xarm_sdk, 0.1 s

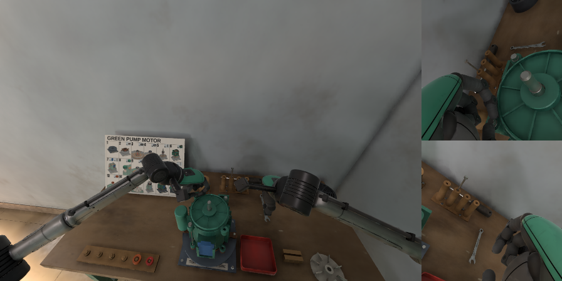R 397 -124 263, 0 -1 -100, 100 -9 0, 12, tips 17 28 106, 17 66 108, 6 43 74, -10 40 66, -21 39 60. L 436 100 214, 1 -1 -100, -71 71 -1, 0, tips 12 -38 106, 24 -55 109, 6 -44 70, -9 -41 62, -22 -41 56. Base. Camera 96 10 693, 82 9 -57, 11 -99 0
right.set_servo_cartesian([397.3, -124.3, 263.4, 179.7, 0.3, 85.1])
right.set_gripper_position(107)
right.move_thumb(17.1, 27.6, 106.5)
right.move_index(17.3, 66.2, 107.6)
right.move_middle(6.3, 43.2, 74.2)
right.move_ring(-10.1, 40.1, 65.9)
right.move_little(-21.0, 39.4, 59.6)
left.set_servo_cartesian([435.8, 100.0, 213.9, -179.3, 0.0, -135.0])
left.set_gripper_position(0)
left.move_thumb(12.2, -38.1, 106.4)
left.move_index(23.7, -54.6, 108.9)
left.move_middle(6.5, -44.5, 70.2)
left.move_ring(-9.4, -41.1, 62.1)
left.move_little(-21.6, -40.9, 56.2)
base.move(0.0, 0.0, 0.0)

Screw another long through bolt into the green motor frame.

right.set_servo_cartesian([398.4, -124.3, 262.9, 179.8, 0.3, 85.1])
right.set_gripper_position(109)
right.move_thumb(16.5, 27.9, 106.4)
right.move_index(17.0, 66.3, 108.0)
right.move_middle(6.3, 43.3, 74.4)
right.move_little(-20.7, 39.5, 59.7)
left.set_servo_cartesian([437.3, 100.7, 211.9, -179.4, 0.0, -135.0])
left.move_thumb(8.2, -37.1, 106.4)
left.move_index(27.7, -55.6, 108.9)
left.move_middle(6.5, -44.5, 70.3)
left.move_ring(-9.4, -41.1, 61.3)
left.move_little(-21.5, -40.9, 56.3)
base.move(0.1, 0.1, 0.0)
